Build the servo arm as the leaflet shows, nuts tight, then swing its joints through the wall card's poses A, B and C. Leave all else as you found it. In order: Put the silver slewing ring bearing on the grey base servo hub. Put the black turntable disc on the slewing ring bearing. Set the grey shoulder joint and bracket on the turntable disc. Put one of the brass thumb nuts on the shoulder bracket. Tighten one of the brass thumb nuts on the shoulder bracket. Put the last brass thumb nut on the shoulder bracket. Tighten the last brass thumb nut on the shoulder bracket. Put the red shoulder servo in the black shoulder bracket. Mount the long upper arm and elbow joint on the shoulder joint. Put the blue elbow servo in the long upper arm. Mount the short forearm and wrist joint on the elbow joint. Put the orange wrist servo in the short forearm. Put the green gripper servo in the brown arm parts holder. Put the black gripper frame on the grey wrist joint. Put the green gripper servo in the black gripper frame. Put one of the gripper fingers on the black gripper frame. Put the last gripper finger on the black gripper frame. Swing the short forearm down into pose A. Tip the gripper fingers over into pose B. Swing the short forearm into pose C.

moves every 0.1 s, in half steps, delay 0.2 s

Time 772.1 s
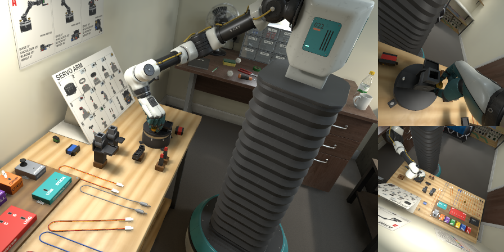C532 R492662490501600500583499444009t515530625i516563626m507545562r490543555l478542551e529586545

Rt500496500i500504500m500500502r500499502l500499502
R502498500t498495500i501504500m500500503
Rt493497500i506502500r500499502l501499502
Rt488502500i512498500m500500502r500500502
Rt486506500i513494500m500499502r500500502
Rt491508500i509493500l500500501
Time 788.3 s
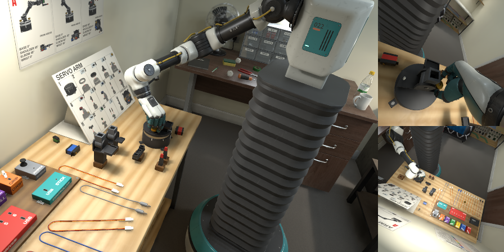C532 R492662490501600500583499444012t505527625i526565626m507545569r490541561l479540556e529586545

Rt505511499i496489497
Rt510512498i493486496
Rt511508499i494490497
hold
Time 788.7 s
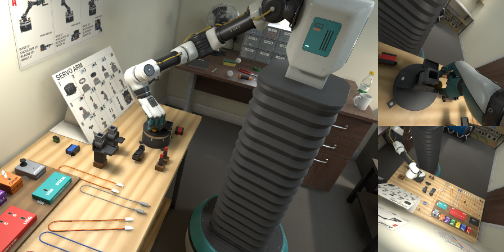C532 R492662489500600500583499444001t502535625i529558625m507545569r490541561l479540556e529586545

Rt511507499i495491497
Rt512507498i494491496
Rt513508498i494491496
Rt513509497i493490496
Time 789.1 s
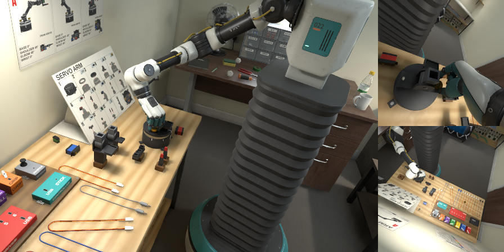C532 R492662489501600500583499444002t504535625i527559626m507545569r490541561l479540556e529586545

Rt513511497i494489496
Rt512512496i495488496
Rt510513496
Rt505500500i498500500
